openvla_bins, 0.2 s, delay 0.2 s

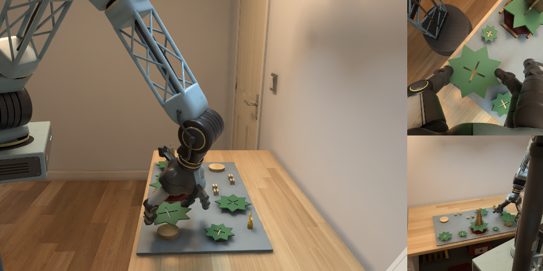R -92 201 871, -31 76 56, 74 -17 65, 92, tips 0 -61 176, 30 109 169, 0 54 178, -30 108 170. Camera 529, 3 -96 -29

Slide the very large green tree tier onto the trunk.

127 95 142 128 136 130 129 128 128 128 128 128 128 128 128 128 128 128 128
